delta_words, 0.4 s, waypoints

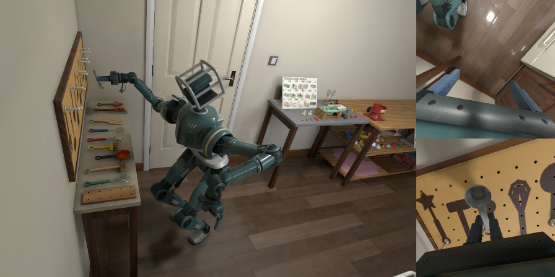R -607 663 1552, -95 7 -29, 29 -2 -96, 15. L 139 904 744, 0 100 0, 65 0 -76, 110. Base. Camera 961, 8 54 84, 99 -15 0

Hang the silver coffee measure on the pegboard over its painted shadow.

R left 1 up 60 near 8 tipnear 5 ccw 2 tipleft 17 close 15 L right 0
